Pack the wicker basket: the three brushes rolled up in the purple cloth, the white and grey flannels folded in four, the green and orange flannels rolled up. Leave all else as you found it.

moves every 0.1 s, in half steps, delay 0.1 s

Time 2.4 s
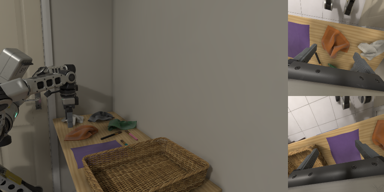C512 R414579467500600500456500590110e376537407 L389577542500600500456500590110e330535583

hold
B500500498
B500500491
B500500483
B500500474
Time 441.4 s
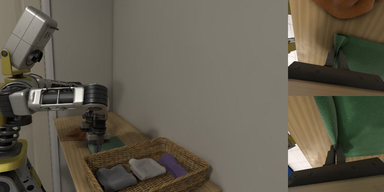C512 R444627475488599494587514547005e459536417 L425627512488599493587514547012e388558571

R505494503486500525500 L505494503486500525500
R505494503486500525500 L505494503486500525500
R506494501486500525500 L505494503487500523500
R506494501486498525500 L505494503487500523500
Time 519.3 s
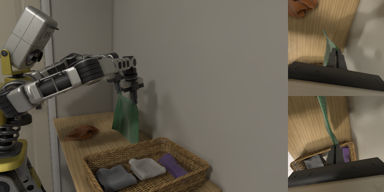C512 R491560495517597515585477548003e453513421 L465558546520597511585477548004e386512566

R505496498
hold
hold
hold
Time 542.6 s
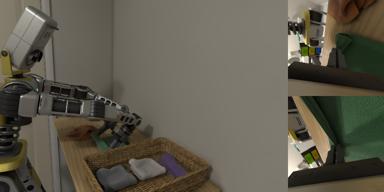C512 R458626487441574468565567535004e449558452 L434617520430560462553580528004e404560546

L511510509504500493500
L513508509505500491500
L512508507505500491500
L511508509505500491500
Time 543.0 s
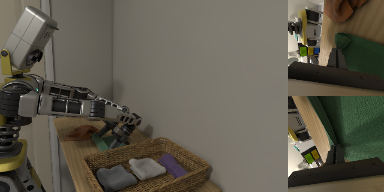C512 R459626487441574468565567535004e449558452 L436620521432564463556577530004e405561544

L511508509504500493500
L512510507504500493500
L511512506504500493500
L508512507504500493500
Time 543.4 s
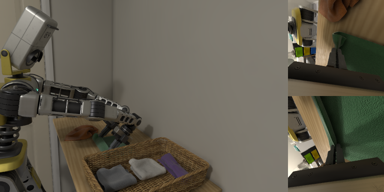C512 R459626487441574468565567535004e449558452 L438622523436568465560573532004e405561544

L508512507504500493500
L511512506505500491500
L509512505504500493500
L504508505503500495500
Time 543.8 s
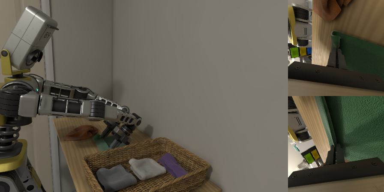C512 R459626487441574468565567535004e449558452 L440624524440573467564569534004e405561544

hold
hold
hold
R498498499500500500514 L498498499499500502514
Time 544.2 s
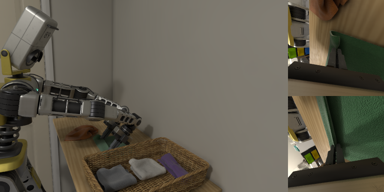C512 R459626487441574468565567535004e449558452 L441625525441574468566567535004e405560545

R495496497 L496494498
R495494497 L496494495
R496494500501500498500 L496494498503500499500e497484514
R504496505505500491500 L504496502505500491500e500476521
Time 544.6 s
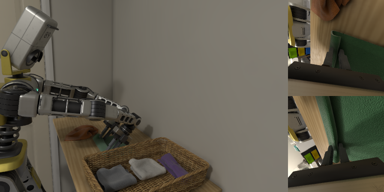C512 R458625486441574468565567535018e450557450 L440624524441574468565567535018e405560546

R514498508508500486500 L512498507508500486500e494478524
R518498508510500482500 L516500509510500482500e494478524
R517498507511500481506 L518498508511500481506
R511488504511500481500 L512488507511500481500
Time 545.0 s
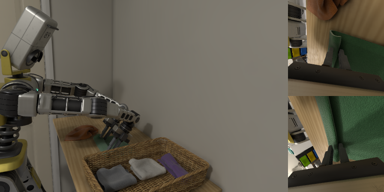C512 R460625488448581472571559538018e453553446 L442624525448581472571559538018e404555551

R504478502512500479500 L505478503512500479500
R502472501513500477500 L500472500511500476500
R500474500513500477516 L498474499511500476510
R495484497511500476500e507454458 L495484497513498477500
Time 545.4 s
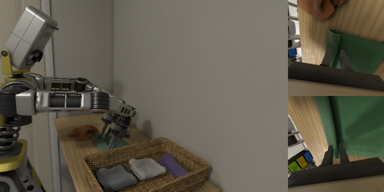C512 R461621488462590479579543543024e457544438 L443620526461590480579544542024e400547559

R488494493512500475500e505454462 L488496493514500475500
R485498494514500475500 L484500491514500474500
R485498494514500475500 L484500491514500475500
R486500492514500475500 L484500491514500475500e481466517
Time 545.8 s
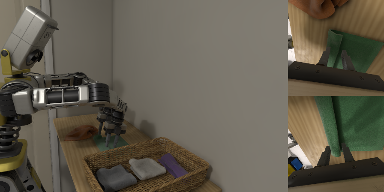C512 R459619487480597489586523546034e458535429 L441618525480597489586523546034e395539566

R486500492514500474500 L484500491512500475500e484462512
R485500494514500474500 L483500493514500475500e490468506
R485498494514500475500 L484500491514500475500
R486498492514500475500 L484500491514500474500
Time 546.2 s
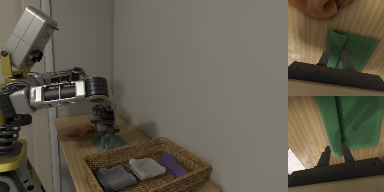C512 R456619486500600499588501547034e458529423 L438618523498600499588502548034e392532569

R486500492513500477500e498490483 L486500492514500475500
R490500497508500486500e499500493 L491498495508500486500
Re500502500 L496500498
L500500500500500500500
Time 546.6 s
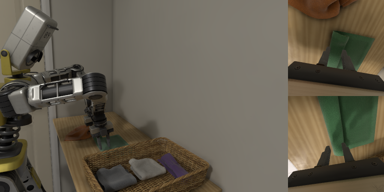C512 R453618484515599508587483547034e457526420 L435618521515599508587483547034e391528568

hold
L500502500
R500510500501500498500 L498512499
R500522500 L497524501501500498500
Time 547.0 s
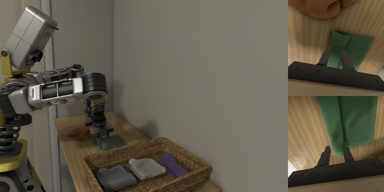C512 R453618484515598508587483547034e457526420 L435618521515599508587483547034e391528568

R498528499501500498500 L498528499
R501526498e504526500 L498526499499502497500
R501522498e506530494 L498522499
R502516501e504526497 L499518502
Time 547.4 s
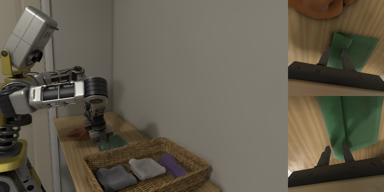C512 R453624484516598509587482546034e458530421 L434624521517598508587481546034e392531568

R502514501e502518501 L500514500
R500514500e502512501 L500512500
R500508500e501506503 L500508500
Re500502500
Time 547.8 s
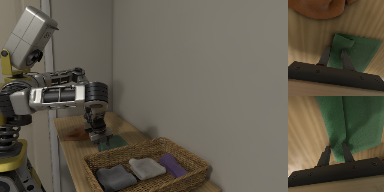C512 R454627484516598509587481546034e459534420 L434627521517598508587481546034e393533568

hold
hold
hold
R500502500 L502502501500498500500
R500506500501500498500
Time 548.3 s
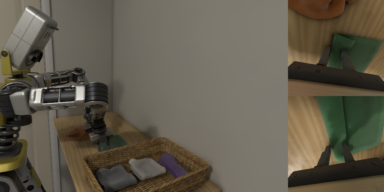C512 R454627484516598509587481546034e459534420 L434627521517598508587481546034e393533568

R500506500 L502502501503500499500
R500506500500500500493 L500502500503500499493
R498504499
R498502499500500500489 L498500499500500500490
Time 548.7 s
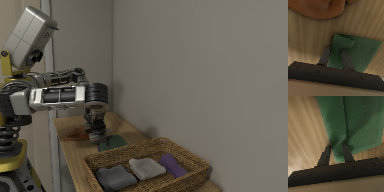C512 R454628484517598509586480546033e459535421 L435628521517598510586480546027e393534567

R496502498 L496500498
R496502498500500500490 L498502499500500500497
R496504498499500502490
R499506497499500502495 L498502499499500502494
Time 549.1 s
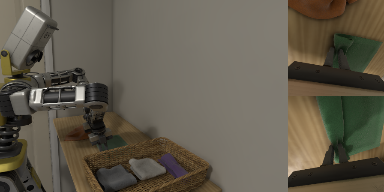C512 R453628484518598510586480546014e459535421 L434627521517598510586480546015e393534567

L498502499
R499506497498500499494 L498504499500500500495
R497506496498500499494
hold
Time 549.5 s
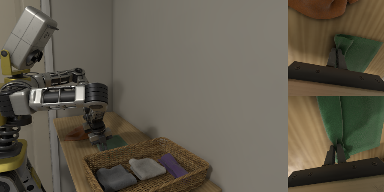C512 R453628484518598510586480546008e459535420 L434627521517598509586480546005e393534567

R499508497 L500504500
hold
hold
R499506497
hold
R499508497
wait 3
R499506497
hold
R499506497498500504500 L500502500499500502500
R504500497495502509500 L503496504498500508500
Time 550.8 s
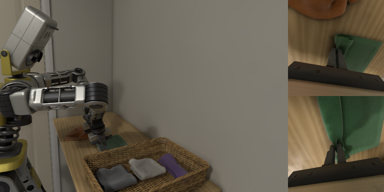C512 R453628484518598509586480547008e459535421 L434628521517598509586480547005e393534567

R505496498492502514500 L506490506493500512500
R507492499490500518500 L509488505491500516500
R508490502490500518500 L509486505491500516500
R510488503491500516500 L509484505491500516500
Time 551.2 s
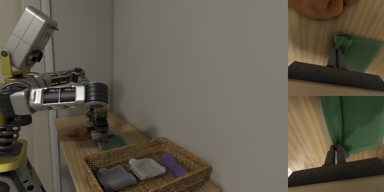C512 R454626484508600504588491547007e459534421 L435625522508600505588491547005e393534568

R510488503491500516500 L508484507491500516500
R510488503488500521500 L511486506491500520500
R511490504486500525500 L512488507488500525500
R513492505486500526500 L514490508486500526500e514518487
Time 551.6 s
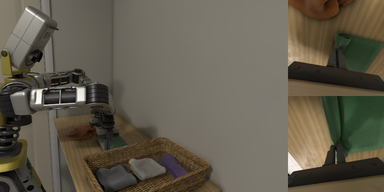C512 R456623485493600496588508547007e459535422 L437622523494600497588507548004e392535568

R512492507486500526500 L512492507486500526500
R512492507486500526500 L512490507486500526500
R513492505486500526500 L512492507486500526500
R513496505486500525500 L514496508486500525500
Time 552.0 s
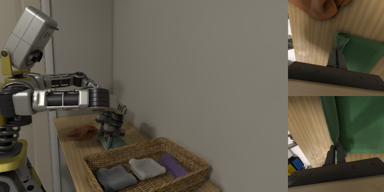C512 R459621487473595486584530545007e458540429 L440620525474596486584529546004e395540565

R512502507488500521500 L515502506490500522500
R513506505489500519500 L514506508491500520500
R513506505490500518500 L514508508490500518500
R513506505490500518500 L516508509490500518500
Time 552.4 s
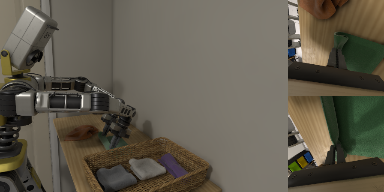C512 R462622488458588478578547541007e456546438 L443620526459588478578547542004e400547559

R512506507491500516500 L516506509493500517500
R515510506496500507500 L516512509498500508500
R517514507502500496500 L518518510503500495500
R517516507506500489500 L517520511506500489500
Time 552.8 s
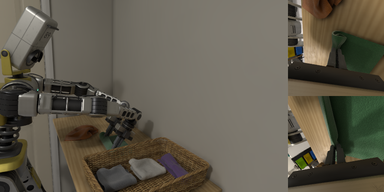C512 R464623489451583474574555539007e452553448 L447622528452584474574554540004e405554549

R515514506504500489500 L518518510506500489500
R511508504 L511512506
R505504503501500498500
hold
